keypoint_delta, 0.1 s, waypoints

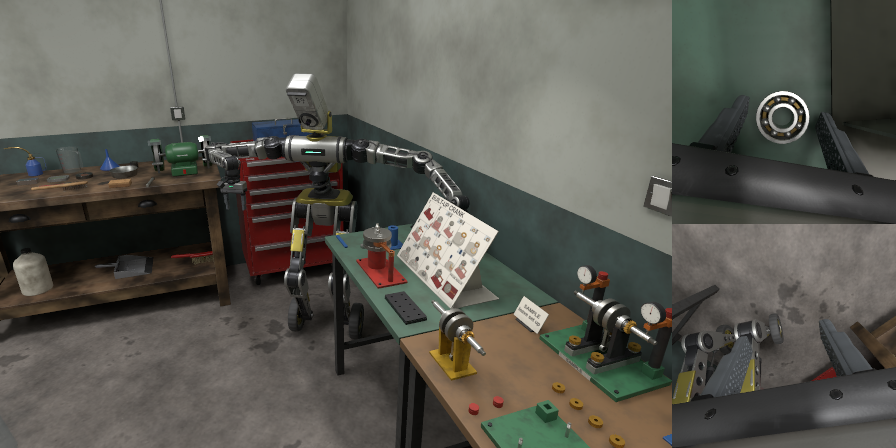R -479 717 1945, 0 100 0, -97 0 23, 70. L 502 832 1654, 1 93 -37, -100 0 -5, 70. Base. Camera 850, -1 39 92, 100 2 0

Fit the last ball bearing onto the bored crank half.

R500500499 L500499500525500501475500499 B500500500
